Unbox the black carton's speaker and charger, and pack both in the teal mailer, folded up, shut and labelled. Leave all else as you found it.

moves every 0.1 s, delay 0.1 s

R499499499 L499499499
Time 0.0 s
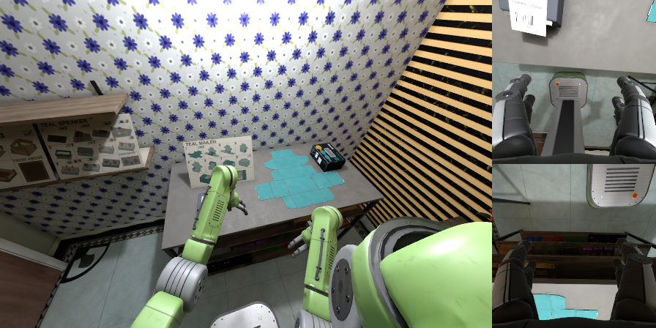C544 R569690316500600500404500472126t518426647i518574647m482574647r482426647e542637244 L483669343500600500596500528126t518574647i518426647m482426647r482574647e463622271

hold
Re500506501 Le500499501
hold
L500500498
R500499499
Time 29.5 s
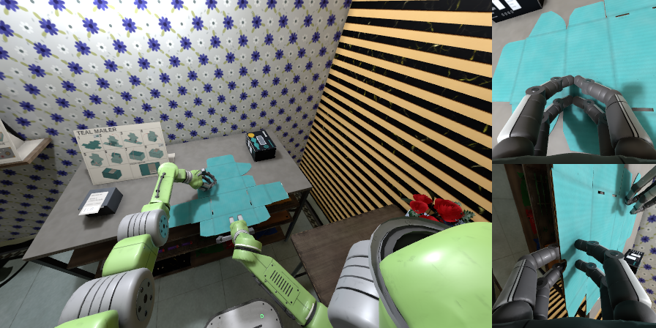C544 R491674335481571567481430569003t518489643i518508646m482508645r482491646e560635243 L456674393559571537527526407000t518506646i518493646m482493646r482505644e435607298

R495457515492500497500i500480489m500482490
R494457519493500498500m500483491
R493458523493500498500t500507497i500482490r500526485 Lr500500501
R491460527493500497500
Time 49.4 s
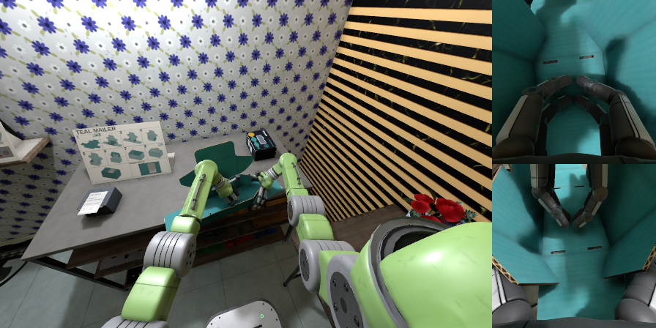C544 R505675375427564476467499595126t518411637i518590636m482584640r482414639e548615315 L488673368540591512527501404006t518511646i518489647m482488647r482511647e456610284

R503502492499502499500t500502501i500497502m500486506r500504502
R503502492498502499500m500488505r500503501 Lm500492503
R503502492498502499500i500501500 Lr500513504
R503502492
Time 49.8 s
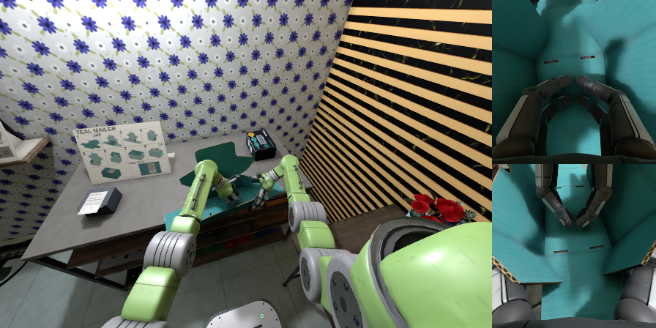C544 R506675373427564478470498595126t518417640i518582640m482582642r482421642e549618311 L488673368540591512527500404006t518511646i518489647m482488647r482513647e456610284

R503502492498502499500t500499500i500501499 Lr500510503
R503501493t500498499i500503498m500489505r500497499 L500511497m500493502
R501500497t500499500i500501500m500494503r500499500 L500512496m500494502r500507502
R498497502t500501500i500499501m500499500r500501500 L500513496
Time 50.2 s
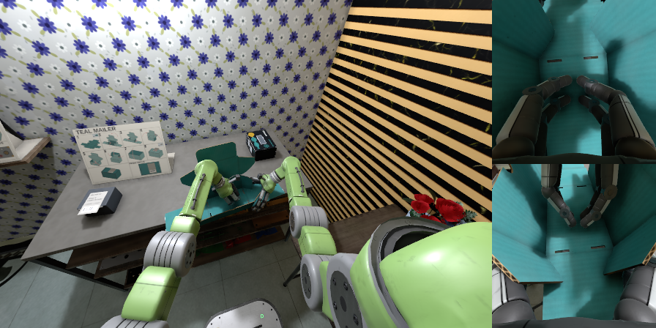C544 R507674371426565479472498596126t518416640i518584639m482583641r482422643e549619308 L488673368540591511527500404006t518511646i518489647m482488648r482516648e456610284

R495495507t500503502i500498501m500496502r500499500 Lr500505503
R494493510t500506503i500494503m500491504r500503502 Lm500495502r500504503
R495493508m500491504 Lr500503503
R497496504i500495502m500492503r500505502 Lr500502502
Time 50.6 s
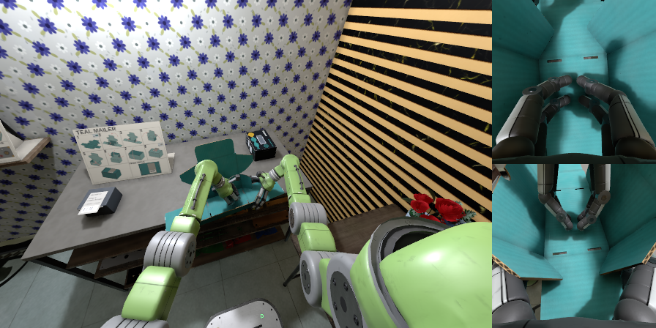C544 R506673374427564479472500596126t518418641i518583640m482579643r482421643e548617312 L488673368540591512527500404006t518511646i518489647m482487647r482515647e456610285

Rt500506503i500494503m500492503r500507503 Lm500496501
Rt500506504r500505503 Lr500501502
Rt500504503i500498502m500498501r500501501 Lm500497501r500500502
Rt500502502i500499501m500502500r500498500 Lm500498501r500499502
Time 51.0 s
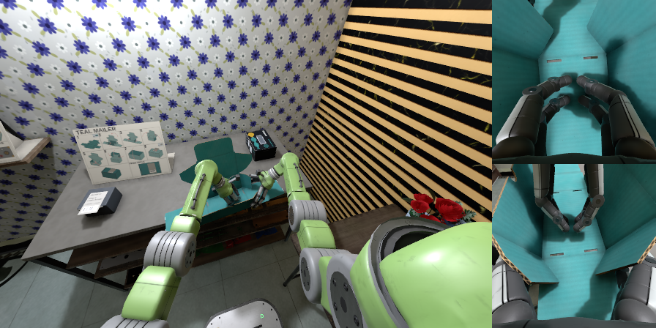C544 R506672375427564479472500596126t518421643i518580642m482569647r482427646e548616313 L488673368540591512527500404006t518511646i518489647m482487647r482515647e456610285

R498500500t500501500i500501500m500504499r500496498 Lr500499502
Rt501504501i500495502m500498501r500502501 Lm500499501r500498502
R497500500500499500500t501509504i500487505m500488504r500511504 Lm500500501
R497500500500498500500t501513505i500481507m500481505r500519506 Lr500497501
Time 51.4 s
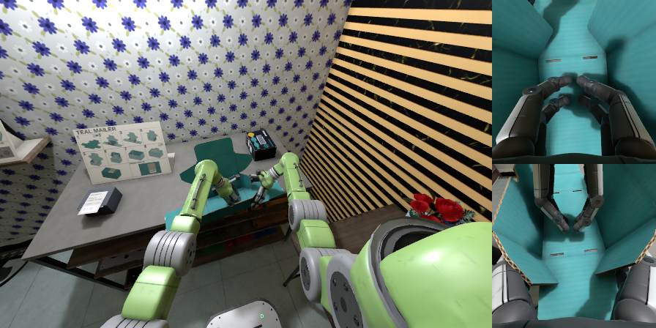C544 R506672375427564478472500596126t518421644i518580642m482571647r482425645e548616313 L488673368540591511527500404006t518511646i518489647m482486647r482514647e456610285

R497500500500498500500t500512504i500481506m500483503r500517504 Lm500501500
R496500500501498500500t500517505i500476508m500481501r500519504 Lr500496500
R496500500501497499500t500515504m500484500r500519503 Lm500502500
R496500499500497499500t500513503r500520503 Lm500503500r500495500
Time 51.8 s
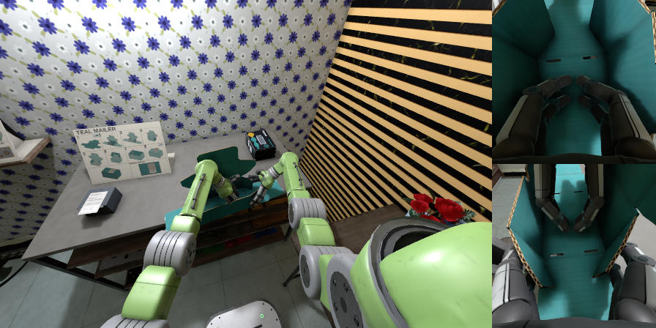C544 R505671375427564477470500595122t519431647i518569647m482555651r482437649e548615314 L488673368540591511527500404006t518511646i518489647m482486648r482514648e456610285

R495501499500497500500m500491500 Lr500495500
R495501499500497500500i500482504 L500513497m500504499
R494501499500496500500m500490500 Lm500504499r500494499
R494501498500496500500t499509501i500482504 Lm500504499
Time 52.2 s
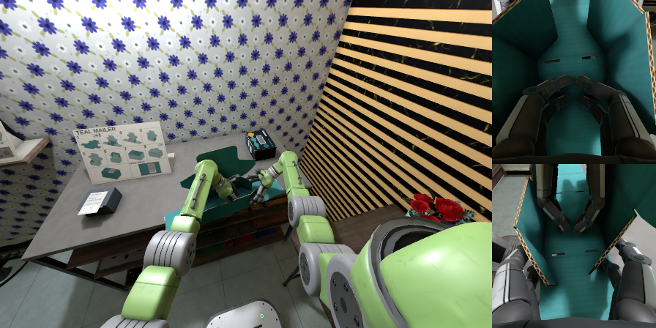C544 R505671375428564475468500595120t519434648i518570648m482553650r482441651e548614315 L487673368540591512528500404006t518511646i518489647m482487647r482513647e455610285

R494501498500496500500 Lm500504499
R494500497501495500500m500488501 Lm500504500r500495500
R494500497501495500500
Ri500484504m500487501 Lm500503500
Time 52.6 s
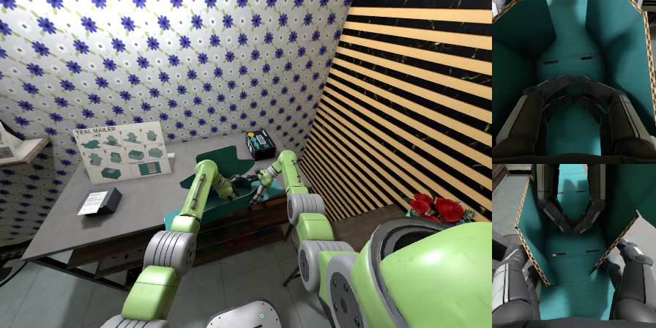C544 R505671375428564473465500594120t518435648i518572647m482554650r482442651e547613316 L487673368540591512528500404006t518511646i518489647m482489646r482510646e455610284

Ri500482505
Ri500481505m500486501
Rr500516501 Lm500501500r500498501
Lm500501501
Lr500499501
Lm500500501
Lr500500501
Rr500516502
Lm500499501r500501501
hold
R496502497t500505501i500487504m500490501r500511501
R496505497t500503501i500489504m500493501r500508501 Lm500498501r500501502
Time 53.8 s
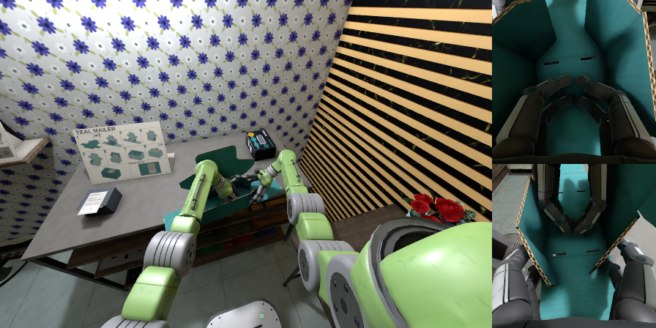C544 R504671375429565473465500593120t518436648i518572647m482554650r482443651e547613316 L487673368540591512528501404006t518511646i518489647m482491646r482510646e456610284

R496507496t500502501i500490503m500495501r500506501 Lr500502502
R496510496i500491503m500497501r500506501
R496511496t500502501i500491503m500498501r500505501 Lm500498502r500503502
R496512496t500504501i500488504m500499500r500502500 Lr500504502
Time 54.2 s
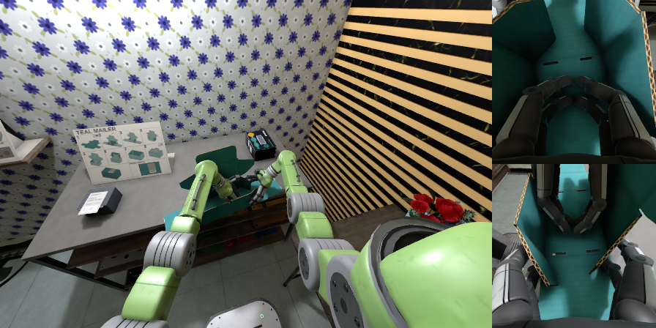C544 R504672375429564473464499593122t519434648i518573646m482554650r482441650e547613318 L487673368540591512527501404006t518511646i518489647m482490646r482509646e456610285

R496513496m500501500r500501500
R496513495i500489504 Lm500498502r500505503
Rt499504501i500490503 Lr500506503
R497513495r500502501
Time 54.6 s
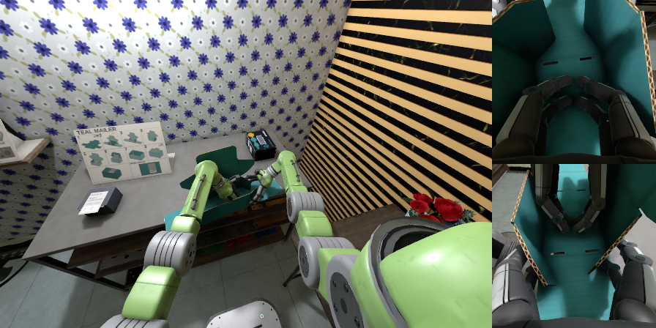C544 R504672376428564474464497593122t519433648i518572647m482553649r482439650e547613319 L488674369540591513527501404006t518511646i518489647m482489646r482508646e456610285

Lr500507503
hold
Ri500491503m500503500 Lr500508503
R497514494 L491506494499499497500m500497502
R497515494 L475494490500498495500r500509503
R497515494 L460485486501497493500m500498502
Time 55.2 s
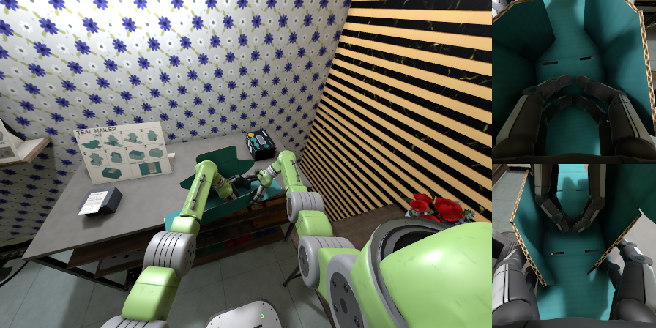C544 R504672377428564474463497593123t519433648i518571647m482552649r482439650e547613319 L487673369540591513527501404006t518511646i518489647m482489646r482509646e455611284

L454479486502497491500m500501500r500502500
R497514493 L452485483502497491500m500502499r500496499
R497514493497498499500 L451493480502496492500r500495498
L451500478502496492500m500501499
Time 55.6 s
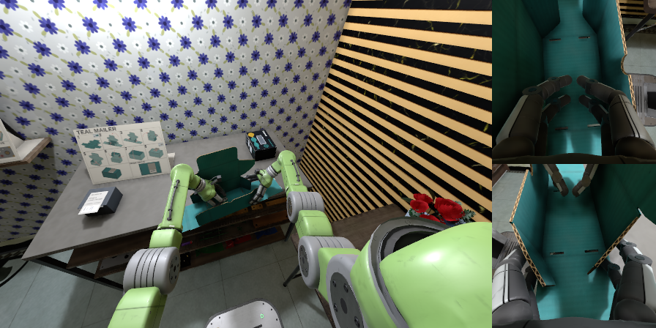C544 R504672377428565474463497593123t519432648i518571647m482552649r482438650e547613319 L470666362549585517532501405006t518511646i518489647m482488648r482515648e446613275

L452502478503497492500
L452503477503497493500
L452504477502497493500r500499500
L453505477502497493500
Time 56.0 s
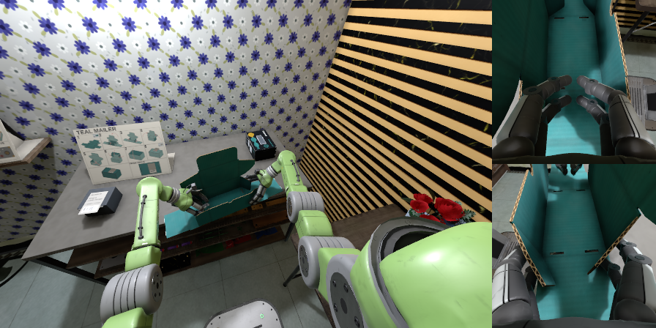C544 R504672376428564473463497593123t519432648i518571647m482552649r482438650e547613319 L450666352557578524537501407006t518511646i518489647m482489647r482512647e439616265

L453506478502497492500
L463505483501497494500
L482503492
L496501499500500500500
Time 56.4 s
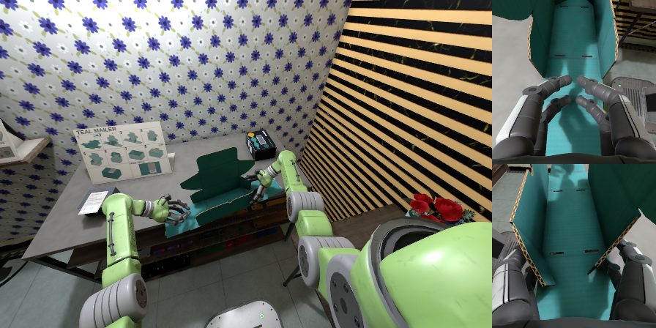C544 R504672376428564474463497593123t519432648i518571647m482552649r482438650e548613319 L432668343564571529542500409006t518511646i518489647m482489647r482511647e432617260

hold
hold
hold
hold
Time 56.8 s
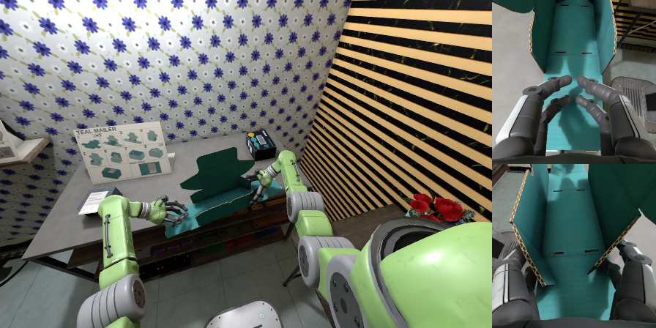C544 R504672376428564474463497593123t519432648i518571647m482552649r482438650e547613319 L431668343564571529542500409006t518511646i518489647m482489647r482511647e431617260

L500502502
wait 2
L499501501
hold
Lt500500501i500499500r500501500
Lt500514504i500486503m500486503r500514503
Lt500546504i500455504m500455504r500545504
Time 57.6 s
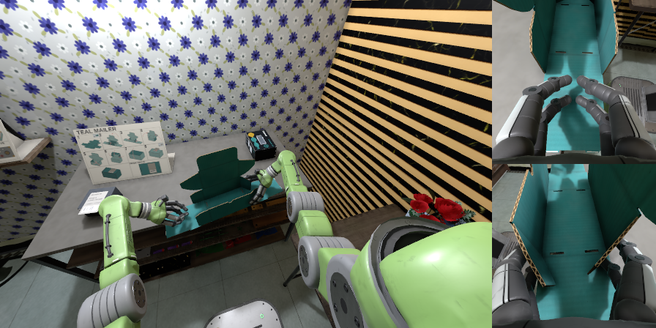C544 R504672376428564473463497593123t519432648i518571647m482552649r482438650e547613319 L431668343564571529542500409007t518511646i518489647m482489647r482511647e431617260

Lt500571492i500429493m500426492r500574492
Lt500572479i500423479m500423479r500577479
Lt500547478i500446477m500446477r500554477
Lt500523484m500473483
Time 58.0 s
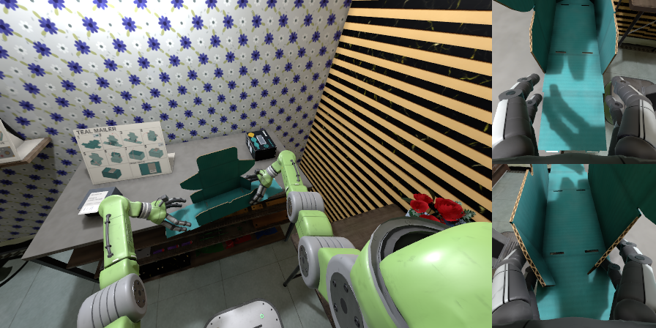C544 R504672376428564473463497593123t519432648i518571647m482552649r482438650e547613319 L431668343564571529542500409126t518578643i518426646m482424645r482576645e431617260

hold
hold
hold
Lr500500499
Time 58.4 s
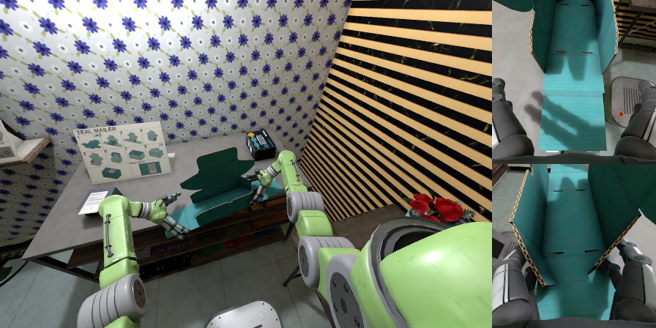C544 R504672376428564473463497593123t519432648i518571647m482552649r482438650e547613319 L431668343564571529542500409126t518599630i518398629m482398629r482602629e431617260

L500502502
L498509505503500501500
L496516508506500502500
L494519511507500503500
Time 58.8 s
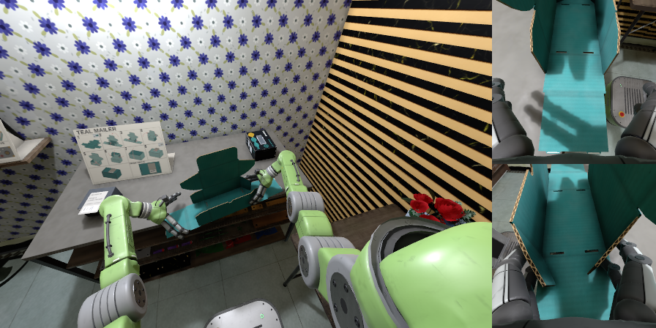C544 R504672376428564473463497593123t519432648i518571647m482552649r482438650e547613319 L431669344564571531542502409126t518601627i518398629m482397629r482602629e431618260

L494518513507500504500
L493512514505501503500
L493505514502502501500
L493502514500503500500
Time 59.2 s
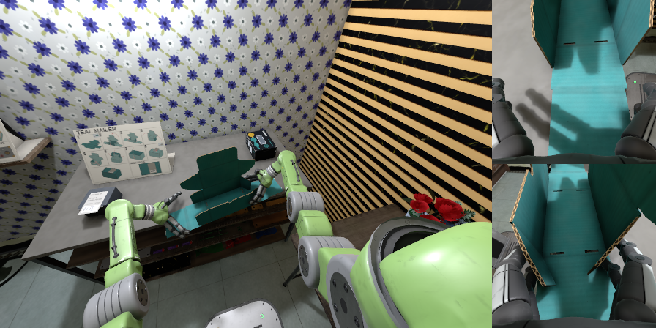C544 R504672376428564474463497593123t519432648i518571647m482552649r482438650e547613319 L428676349561570536540512409126t518601627i518398629m482397629r482602629e430621262

L494501514500504500500
L493501514500504500500
L493501515500504501500
L493501515501505501500r500499501
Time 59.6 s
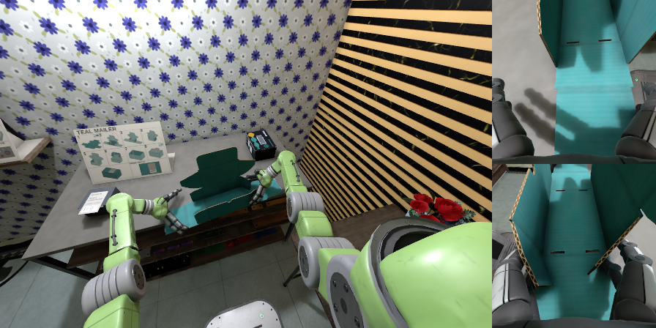C544 R504672377428564474464497593124t519433648i518573647m482554649r482438650e547613319 L426676354563570533536511407126t518601627i518398629m482397629r482603628e426618269

R499514493 L494499513500504500500
R499515493 L498492503497503499500
L503485492495502499500r500497503e501495498
L506482485493501498500e504497493
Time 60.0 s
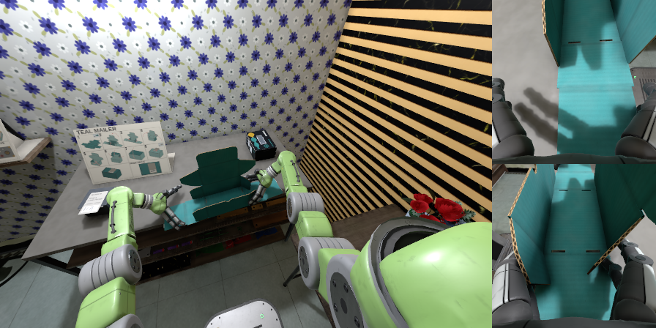C544 R504672377428564475465497594124t518433648i518573647m482554649r482438650e548613319 L424675357565570529532509406126t518601627i518398629m482397629r482604627e422614276

L506483485493500498500r500499501
L503489491495500498500r500500499
Lr500500499
hold
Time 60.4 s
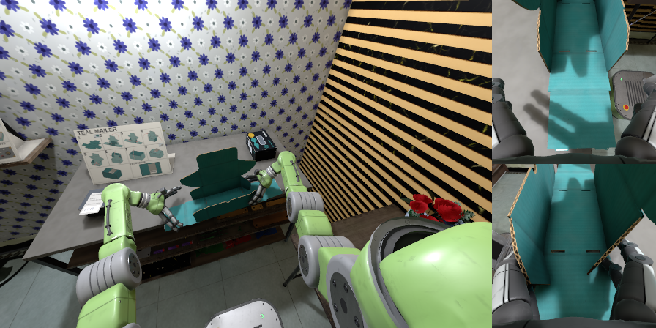C544 R504673377428564474464497593124t518433648i518573647m482554649r482438650e548613319 L426669352567571522531501405126t518601627i518398629m482397629r482602629e424613273

Lr500501499
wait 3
L501501501
hold
hold
L501500501
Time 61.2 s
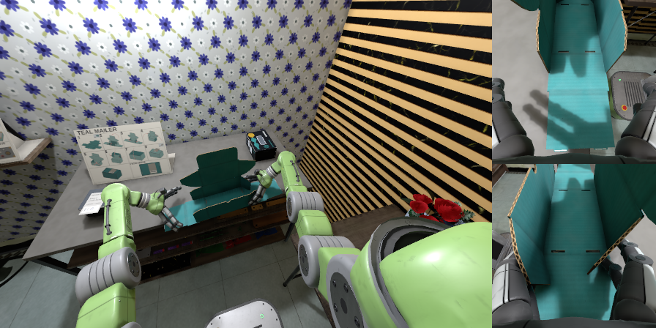C544 R504673377428564474464497593124t518433648i518573647m482554649r482438650e548613319 L426669351567571522531500405126t518601627i518398629m482397629r482601630e424613273

hold
L503501501t500494505i500506504m500507504r500493504
L507502502t500489509i500512507m500513508r500488508
L511503503500499500500t500488509i500513508r500487508
L512503503t500488509i500512508m500512508r500488508
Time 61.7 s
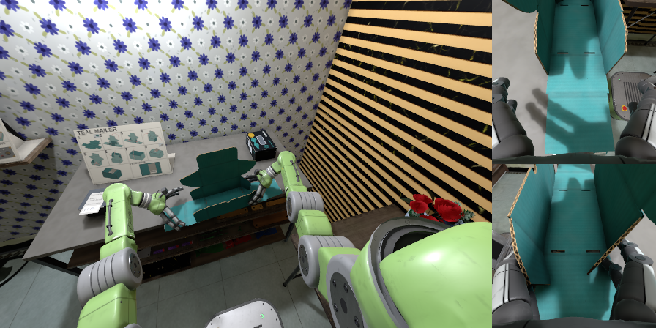C544 R504673377428564474464497593124t518433648i518573647m482554649r482438650e548613319 L428670352567571522531500405126t518594633i518406634m482406634r482593635e424613273

L512503503t500489508i500511507m500511507r500490506
L511503503500499500500t500490507i500512508m500513508r500488508
L512504503t500490507i500512508m500512508r500489507
L512504502t500491505i500511506m500511506r500489505
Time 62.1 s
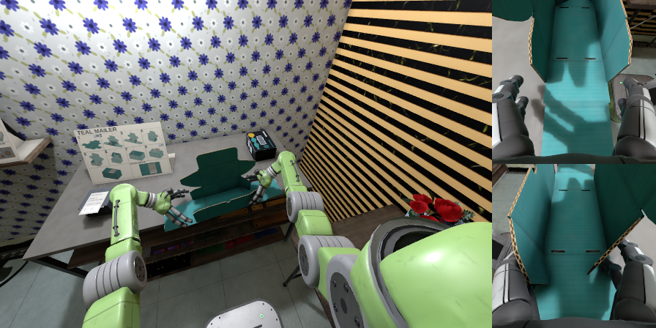C544 R504673377428564474464497593124t518433648i518573647m482554649r482438650e548613319 L433671353567571523533500405126t518580643i518419642m482419642r482580643e427615272

L511503503500499500500t500492503i500513503m500511503r500487503
L511503503t500492501i500514501m500513501r500488501
L512504503500499500500t500494500i500511500m500512500r500488500
L512503504500499500500t500500499i500507500m500511500r500490500
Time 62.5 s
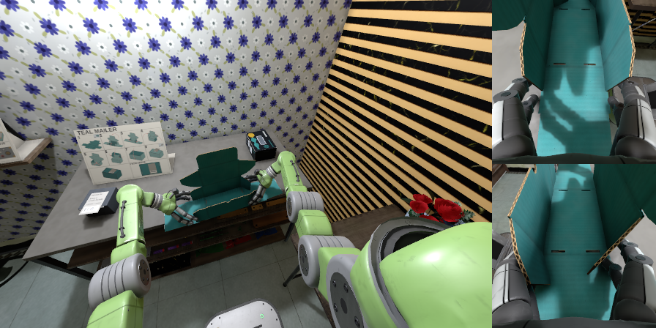C544 R504673377428564474464497593124t518433648i518573647m482554649r482438650e548613319 L438672353567571524534500406120t518570647i518434647m482434647r482565647e430616271

L510503503t500509498i500496500m500511500r500489500
L508502502m500511500r500489500
L506502502m500499500r500489500
L505501502i500499500r500488500
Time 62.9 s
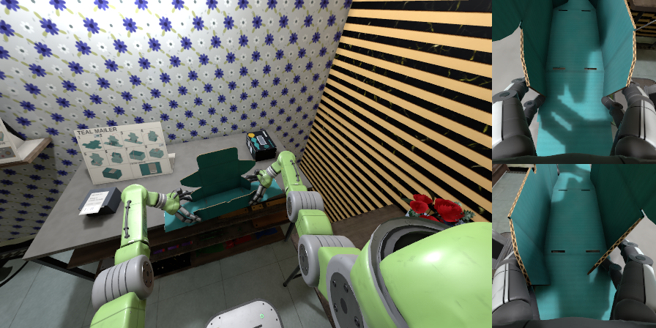C544 R504673377428564474464497593124t518433648i518573647m482554649r482438650e548613320 L441673354566571524534500406126t518578645i518432647m482445647r482554646e432617270

L504500501r500487500
L503500501r500487500
Lt500488504i500510502m500510501r500492500
Lt500473507i500532504m500532500r500475496
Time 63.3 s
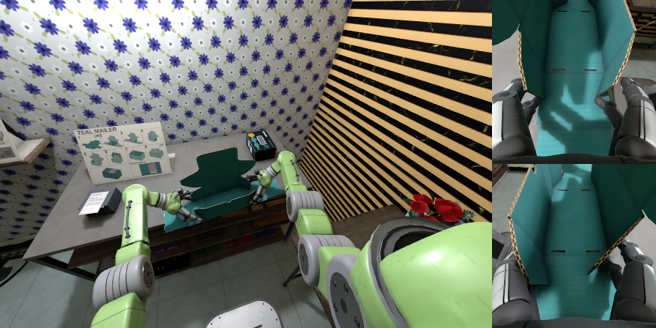C544 R504673377428564473463497593124t518433648i518573647m482554649r482438650e548613320 L441672354566571524534500406126t518578645i518432647m482439647r482542646e432617270

L501500501500499500500t500460506i500553499m500552494r500459488
L501501501t500462502i500554494m500551489r500456484
L501501501t500469498i500546488m500540484r500465483
Lt500462490i500528486m500524488r500478491
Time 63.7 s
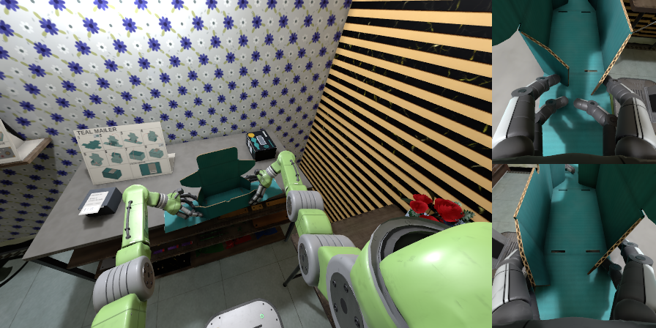C544 R504673377428564473463497593123t518435648i518574646m482554649r482439650e548613320 L442672354566571524534500406054t519548651i518479648m482489641r482502635e432617270

Lt500464487i500519488m500518491r500482495
Lt500464485i500515492m500527489r500475494
L501500502t500485494i500504500m500522492r500478495
Lt500499501i500496504m500515495r500488498
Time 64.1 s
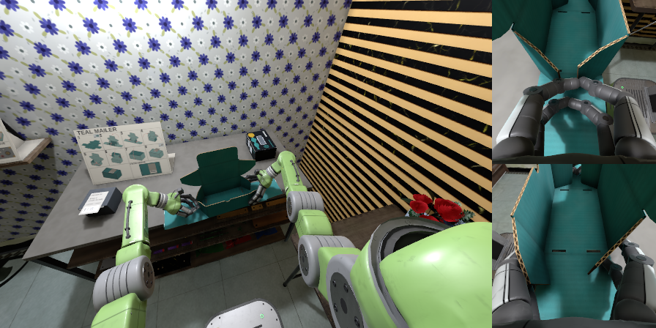C544 R504673377428564474464498593124t518434648i518574646m482555649r482439650e548613319 L442672354566571524534500406000t518512640i518501636m482488644r482497640e432617270

L502501501t500502503i500492506m500508496r500509501
Lt500504503i500489507m500505497r500514502
Lt500509504i500474510m500491501r500525505
Lt500509504i500471510
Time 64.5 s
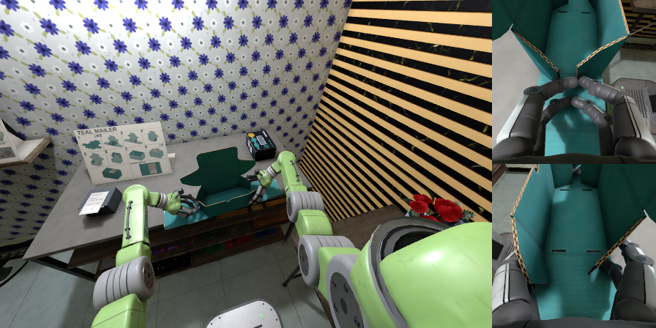C544 R504673377428564474464498593124t518434648i518575646m482555649r482439650e548613319 L442672354566571525535500406000t518514643i518498639m482489644r482503642e432617270

L502500503t500508503i500469508
Lt500505502i500473505
Li500474504
L500501501i500476503
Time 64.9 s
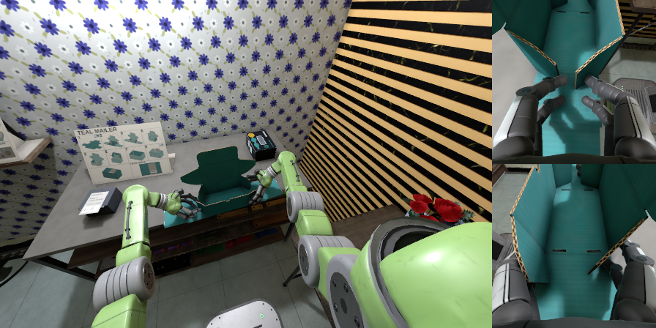C544 R504673377428564475465498594125t518435648i518575646m482556648r482439650e548613319 L442672354566571524534500406027t518524648i518482646m482478646r482521646e432617270

Li500478503
Lt501499499i500479503
Li500481503
Lt500498499i500482503
L502500505t500498499
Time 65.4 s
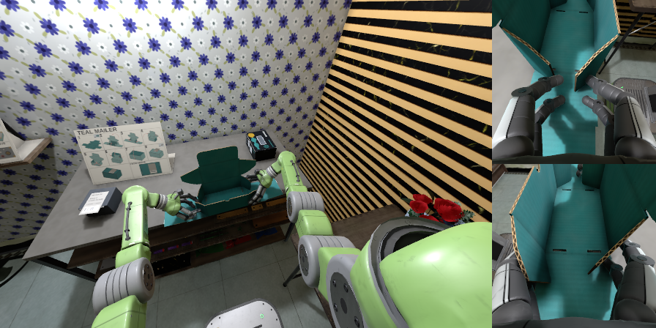C544 R504673377428564475465498594125t518435648i518576646m482557648r482440650e548613319 L442673353566571524534500406033t519525647i518476647m482478646r482522646e432618269

L503500507t500498499i500483503
L504500508t500497499i500484502
L504500507i500485502
R498516491 Li500486502
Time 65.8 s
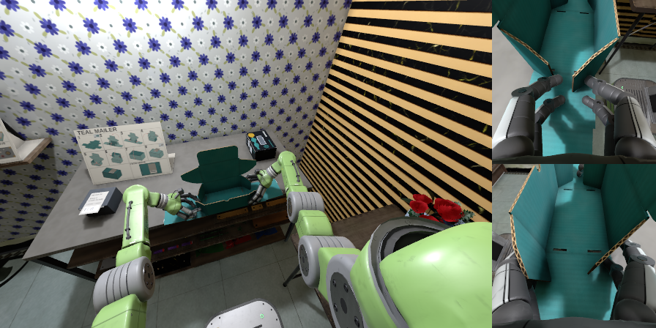C544 R504673377428564475466498594125t518435648i518576645m482557648r482440650e548613319 L442672354566571525535500406032t519523646i518475647m482478646r482522646e432617270

Li500486502
L502500504i500487502
Li500488502
L503500504t500500501
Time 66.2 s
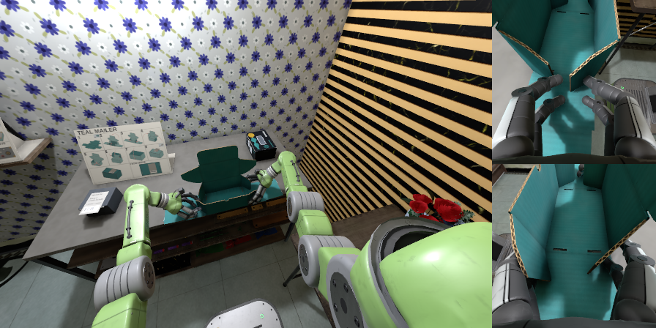C544 R504673378428564475466498594125t518435648i518576645m482557648r482440650e548613320 L443672355566571524535500406030t518521646i518475647m482478646r482522646e432617270

Li500489502
L503500504
L504500505i500490502
L507500506t500501500
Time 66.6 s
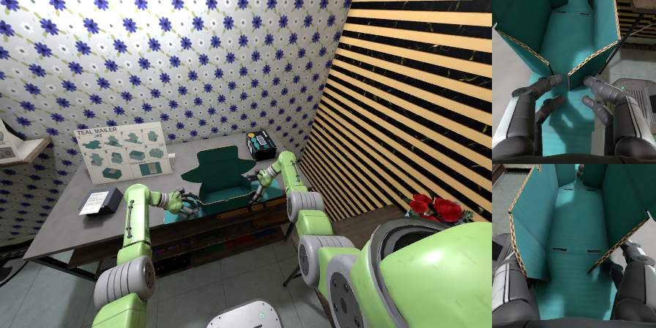C544 R504673378428564475466498594125t518435648i518576645m482557648r482440650e548613319 L443672355566571524535500406030t518521647i518476647m482478646r482522646e433617270

L511501507
L515501508i500489502
L517501509t501502501
Ri500486505 L518501510500499500500i500486503
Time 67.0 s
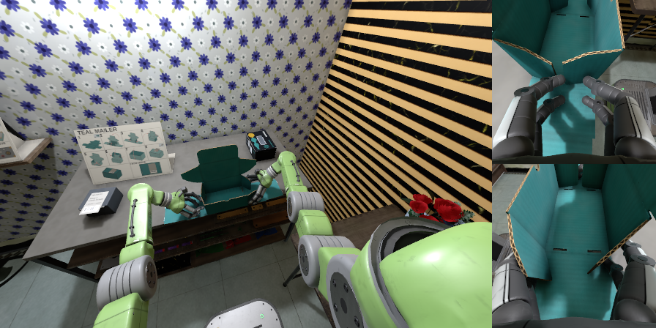C544 R505673378428564475466498594126t518434648i518577645m482557648r482440650e548613320 L446672356566571524534500406025t518520646i518480647m482478646r482522646e434618271

L521501511t501503501i500485503
L524501512i500484503
L525501512
L525501512t500503501i500485502
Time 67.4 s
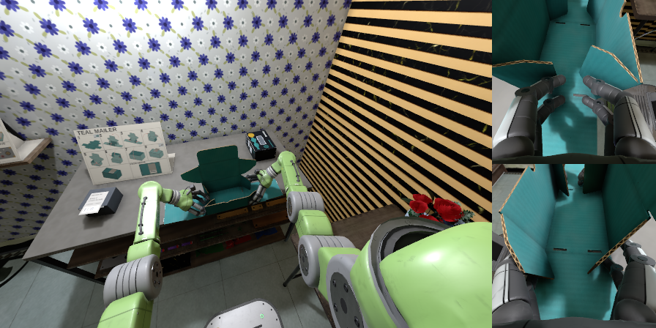C544 R504673377428564475465498594126t518432648i518577645m482557648r482440650e548613319 L454672359566571525534500406026t519521646i518479647m482478646r482522646e437618272

L525501511i500489501
L525499510499499502500i500497499
L521493508497499508500i500501499
R499515491 L518487507495500514500i500504499
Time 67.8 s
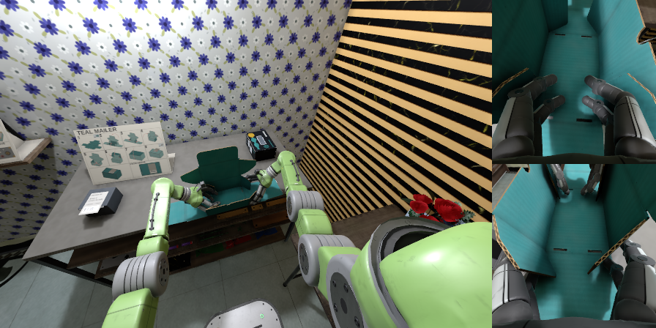C544 R504673377428564474464498593126t518430647i518577645m482558648r482440650e548613320 L464672363566571524535500406041t519523647i518466649m482478646r482522646e440617274

L516484507494500516500i500506499
R498514491 L516484507494500516500t500499499i500507499
L515484506494500517500i500507499
L515484506494500517500i500506499
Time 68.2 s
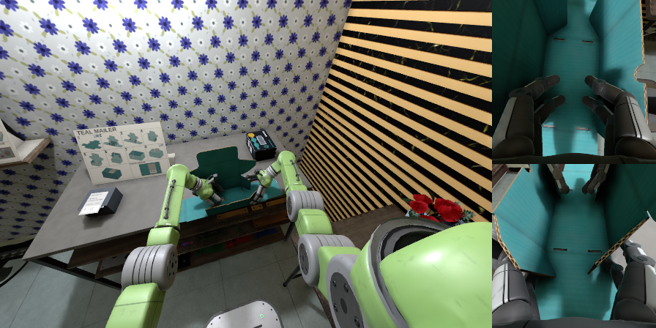C544 R504673377428564474464498593126t518431647i518577645m482558648r482440650e547613319 L471667365549585518535500406036t519524647i518472648m482478646r482521646e447612278

L515485506494500516500t500499500
L513487505495500514500
L507492503497500509500
L499498500
